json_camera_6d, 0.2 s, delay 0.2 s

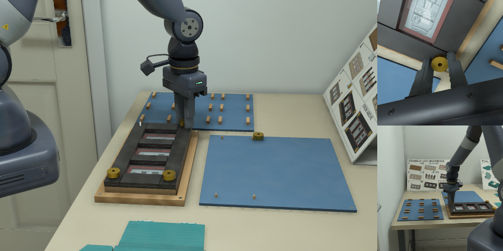R -9 -11 1112, 1 92 40, -58 -32 75, 24. Base. Camera 480, -2 -92 -40
{"arm": {"position": [-0.009, -0.011, 1.112], "rotation": [-0.817, 0.236, -0.527, -0.577, -0.317, 0.752], "gripper": 0.024}, "base": [0.000, 0.000, 0.000]}

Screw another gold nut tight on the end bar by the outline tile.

{"arm": {"position": [-0.009, -0.012, 1.112], "rotation": [-0.727, 0.280, -0.627, -0.687, -0.281, 0.670], "gripper": 0.030}, "base": [0.000, 0.000, 0.000]}
